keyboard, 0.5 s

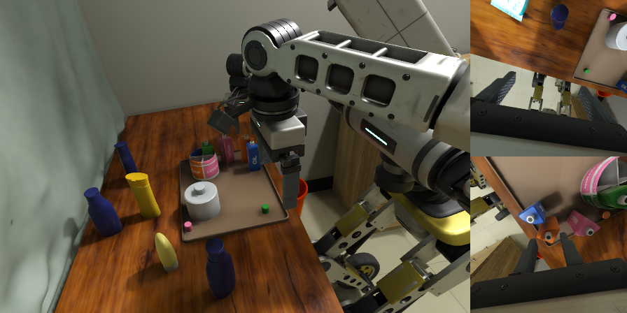R -14 450 798, 0 100 0, -99 0 11, 40. L 37 303 367, 0 100 0, -23 0 97, 110. Base. Camera 585, -6 57 82, 99 11 0

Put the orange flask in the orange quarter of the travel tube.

R> f17
